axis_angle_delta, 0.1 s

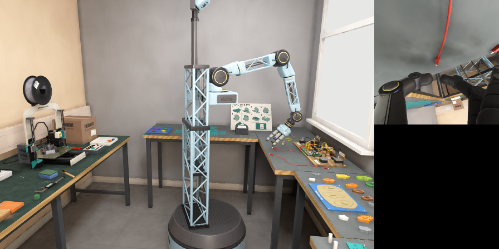R 558 45 46, -52 22 -83, -66 -72 22, 15, tips 0 -21 158, 30 125 157, 0 18 160, -30 125 157. Base. Camera -506 -1774 635, 19 96 -21, 98 -19 0

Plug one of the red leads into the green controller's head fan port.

position: 0.0 0.0 0.2; rotation: 0.33 0.87 0.38 0.2; gripper: 1.5; thumb: 0.0 0.0 0.0; index: 0.0 0.0 0.0; middle: 0.0 -0.1 0.0; ring: 0.0 0.0 0.1
base: 0.0 0.0 0.0
